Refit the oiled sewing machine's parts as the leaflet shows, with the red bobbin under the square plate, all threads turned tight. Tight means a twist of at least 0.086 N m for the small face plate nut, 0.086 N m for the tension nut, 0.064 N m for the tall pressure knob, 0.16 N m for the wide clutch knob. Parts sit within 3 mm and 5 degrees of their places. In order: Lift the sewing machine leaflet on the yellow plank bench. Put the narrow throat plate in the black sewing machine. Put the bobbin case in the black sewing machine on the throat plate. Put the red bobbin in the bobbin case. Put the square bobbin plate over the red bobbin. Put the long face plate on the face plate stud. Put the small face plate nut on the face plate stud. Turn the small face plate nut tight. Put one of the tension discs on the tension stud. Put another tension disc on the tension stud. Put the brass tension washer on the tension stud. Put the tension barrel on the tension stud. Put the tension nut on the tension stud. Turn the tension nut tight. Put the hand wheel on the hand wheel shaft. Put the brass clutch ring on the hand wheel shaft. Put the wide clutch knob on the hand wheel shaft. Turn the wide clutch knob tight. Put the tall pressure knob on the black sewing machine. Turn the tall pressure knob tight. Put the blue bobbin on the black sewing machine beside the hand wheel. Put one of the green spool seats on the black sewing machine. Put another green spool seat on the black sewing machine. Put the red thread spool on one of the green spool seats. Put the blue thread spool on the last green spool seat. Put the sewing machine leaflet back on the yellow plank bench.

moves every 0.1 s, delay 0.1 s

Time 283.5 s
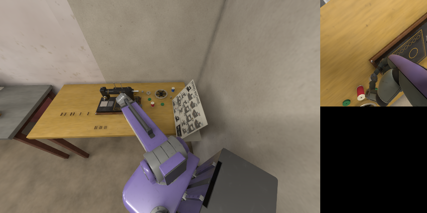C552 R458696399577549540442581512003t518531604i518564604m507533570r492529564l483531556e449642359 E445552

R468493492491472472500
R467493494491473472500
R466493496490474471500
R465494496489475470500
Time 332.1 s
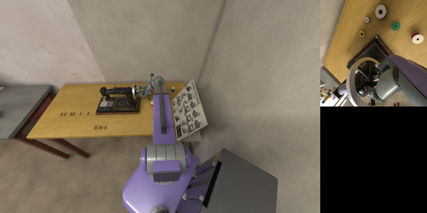C553 R450671422401500487498599513014t516525622i515574623m507533570r492529564l483531556e502639396 E445552

Rt499495500i500503500m500500502l501500502
Rt499491500i500506500m500500506r500501507l500500508
Rt499493500m500500508r500501507l500499508
Rt500498500i500501500m499502508r500501504l500500505
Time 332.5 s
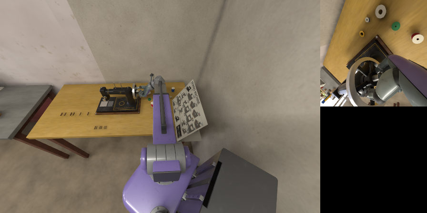C553 R450671422401500487498599513020t515520622i515577623m507533573r492529567l483531559e502639396 E445552

Rt500501500i500498500m499502508r499501503l500500505
Rt500502500i500497500m499502507r499501503l500500505
Rm500503507r500501503
Rm500503508r500501503l500501502
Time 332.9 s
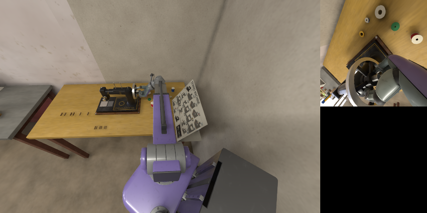C552 R450671422401500487498599513022t515518622i515577623m506533579r491530574l482531566e502639396 E445552

R504500500m500504509l500501502
R511500500m499505510r500500502l500501502
R518500500m499505510l500501502
R522499501501500501500m500500501l500501502
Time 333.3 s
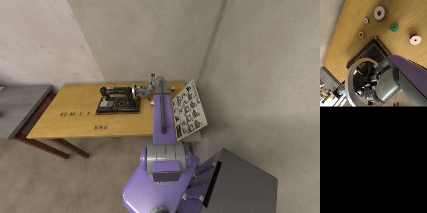C552 R452671422401500487498599513023t515519622i515576623m506537588r491531578l482531569e503639396 E445552

R516499500m500499498
R508499500m500498496
Rm500498497
hold
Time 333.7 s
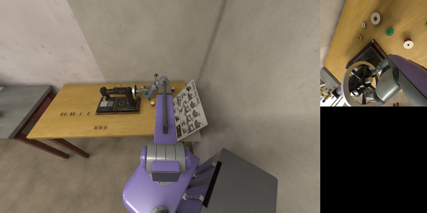C553 R459671422401499487497599514023t515519622i515576623m506538589r492531579l482532570e509640396 E445552

Rm500499498
hold
Rt500496501i500506500
Rt500486502i500515499
Rt500477501i500522496
Rt500477499i500521495
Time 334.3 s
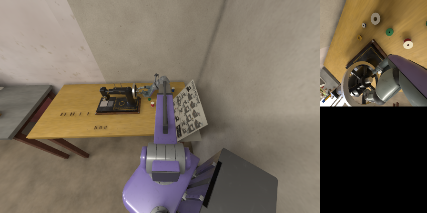C553 R459671422401499487497599514031t515514623i515583623m506536587r492531579l482532570e509640396 E445552

Rt500484498
hold
hold
hold
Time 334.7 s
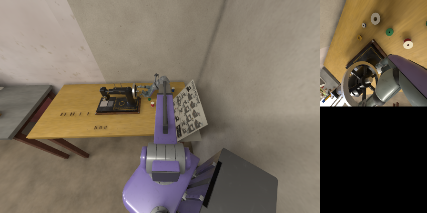C553 R459671422401499487497599514064t515491622i515603619m506536587r492531579l482532570e509640396 E445552

R502502503504498500500t500503500i500498501
R504506508509495502500t500506500i500495502
R507510514516492504500t500509500i500492502
R508513518522489505500t500510500i500490503
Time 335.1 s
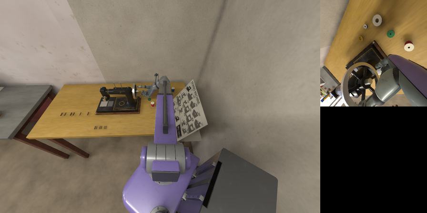C552 R459672423401499484496598519061t515493622i515601619m506536587r492531579l482532570e510641398 E445552

R508516522526487505500t500509498i500491500
R506517524528486506500t500511491i500492496
R501519526529485505500t500511487i500492490
R495520526530485503500t500509488i500491486
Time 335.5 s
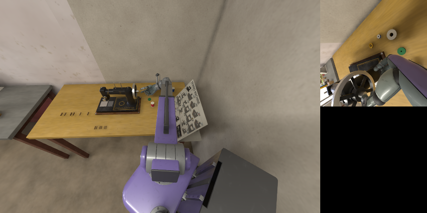C553 R463678431406501467484586548041t515506619i515589620m506536587r492531579l482532570e514650407 E445552

R488520527530484500500t500505493i501490488
R482521526529484499500t501506496i501496493
R479521528528483498500t501504498i500499499
R479521528528482497500t500505499i500497500m500500499r500500498l501500500
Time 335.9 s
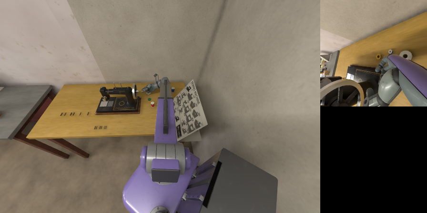C553 R459687441415516450469561573026t516516607i516578606m506536587r492531579l482532570e511658420 E445552

R478520528528482495500t500501500i500499500m501500500r500500499l500500501
R476519525527483493500t500502500
R474518522528484491500t500500499i500499499m500500501l500500501
R472517518529485490500
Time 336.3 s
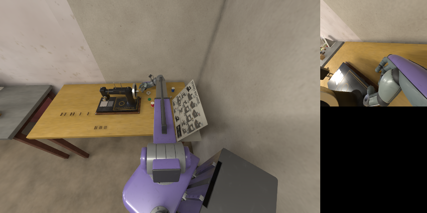C553 R451696452431542441452534581022t516520606i516577606m507536586r492531578l482532570e502662434 E445552

R471516514529487489500
R472516511528488488500
R476517508525490489500
R480519506521492491500
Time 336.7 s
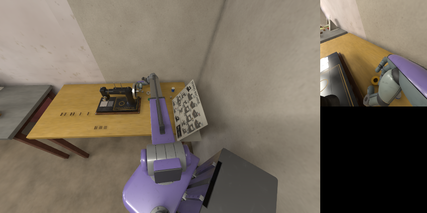C553 R441704459450572451439511579021t516520605i516576605m506536587r492531578l482532571e488661439 E445552

R488520503513495494500
R495519501506498497500
R499511500
R500504499501500500500
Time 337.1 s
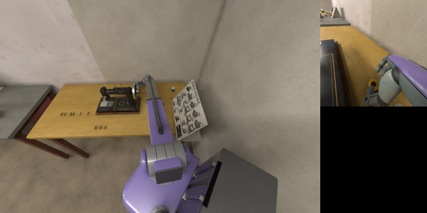C553 R436713461461585463434502575021t516520605i516576605m506536587r492531578l482532571e480665437 E445552

hold
hold
hold
R501505499
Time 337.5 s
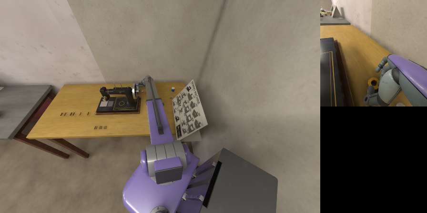C553 R436714461461585464433501575021t516520605i516576605m506536587r492531578l482532571e480666437 E445552

R501511499
R501513499
R500511499
hold
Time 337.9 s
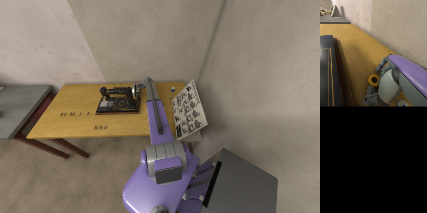C553 R436718461461585464434502575021t516520605i516576605m506536587r492531578l482532571e480669437 E445552

R500502499
hold
Ri500500501
Rt501499500
Rt501503499i500497501
R500501499t501506499i500494501
Rt501510499i501491500
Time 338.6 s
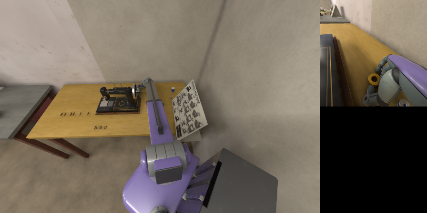C553 R436719461461585464434501575019t517521605i517575605m506536587r492531578l482532571e480670437 E445552

Rt500504499i500495500
Rt500499500
Rt499500499i500496499m500500499r500500499l501500499
Rt500505498i501492497m500498496r500499496l501499497
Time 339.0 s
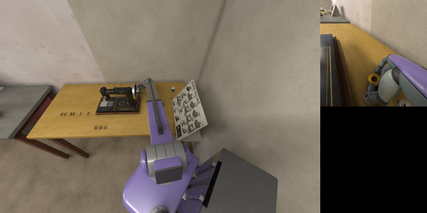C553 R436719461461585464434501575013t517525604i517570605m506536587r492531578l482532571e480670437 E445552

Rt500503499i501495498m500498496l502499496
Rt501506498i501494498m500498496r500499496l501499496
Rt501507498i501494499m500498496r500499496l501500497
R500499499t501508497i501493498m500498496r500499496l501500497
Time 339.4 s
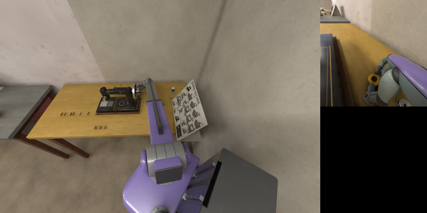C553 R436719461461585464434501575010t518526604i518568604m506534582r492530574l483531566e480670437 E445552

R500497499t500509497i501492498m500499496r500499496l501500497
R500494499t500510496i501492497m500499496r500499496l501500497
R500492499i501490497r500499496l501500497
R500489499t500508497i501490496m501500496r500499496l501500497
